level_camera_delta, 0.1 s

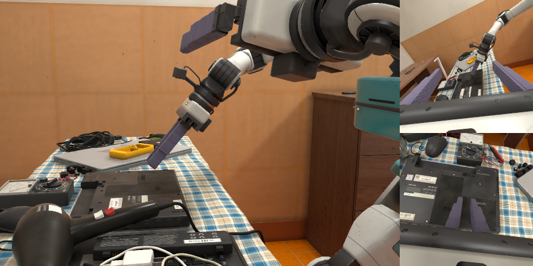R -107 211 855, -63 77 -10, -16 0 99, 20. L 48 -18 522, -37 12 92, 91 23 34, 128. Camera 293, 0 17 99, 100 0 0

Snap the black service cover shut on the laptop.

R523465523500500500540 L500500500500500500500
